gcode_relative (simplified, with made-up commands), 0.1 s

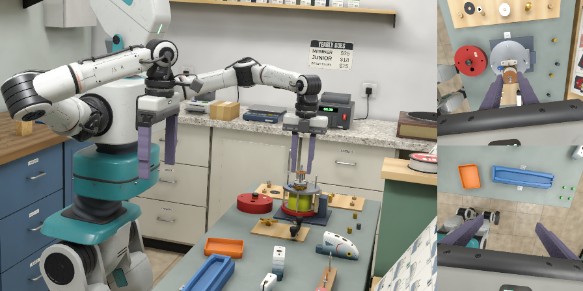R 320 -340 271, 0 0 -100, 0 -100 0, 128. L 550 217 159, 0 0 -100, 100 8 0, 35. Base. Camera 877 -1585 654, -31 92 -23, 94 33 5

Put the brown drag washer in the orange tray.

T2 G91 G1 X-0.3 Y0.1 Z0.5 A0.0 B0.0 C-0.5 S33.9
